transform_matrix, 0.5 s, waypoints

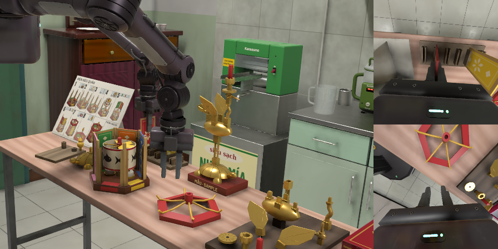R 460 -280 931, 0 0 -100, 93 -37 0, 26. L 543 358 871, 2 -4 -100, 45 -89 4, 4. Base. Camera 129 -1418 1392, 30 92 -26, 95 -30 4
right matrix: 0.365 0.931 0.000 0.460 0.931 -0.365 0.004 -0.280 0.004 -0.001 -1.000 0.931; gripper: 0.026
left matrix: 0.891 0.453 0.016 0.543 0.453 -0.891 -0.035 0.358 -0.002 0.039 -0.999 0.871; gripper: 0.004
base: 0.000 0.000 0.000

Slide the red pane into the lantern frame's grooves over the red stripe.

right matrix: 0.365 0.931 0.000 0.460 0.931 -0.365 0.003 -0.280 0.003 -0.001 -1.000 0.931
left matrix: 0.905 0.426 0.020 0.534 0.426 -0.904 -0.036 0.343 0.002 0.041 -0.999 1.005; gripper: 0.000
